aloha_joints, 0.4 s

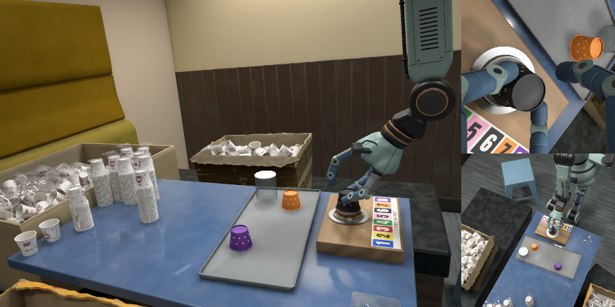R joints -15 46 131 13 -44 58, 447 98 94, 62 3 -78, 43 -85 31, 41, tips 0 -29 146, 23 13 146, -25 16 146. Torso joints 259. Camera 284 823 419, 50 -81 -29, -86 -49 -10
[-0.260, 0.800, 2.282, 0.233, -0.764, 1.018, 0.29, 0.000, -0.029, 0.146, 0.023, 0.013, 0.146, -0.025, 0.016, 0.146, 0.259]

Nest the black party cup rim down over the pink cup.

[-0.260, 0.803, 2.280, 0.232, -0.766, 1.019, 0.30, 0.000, -0.030, 0.147, 0.025, 0.014, 0.146, -0.027, 0.016, 0.146, 0.259]
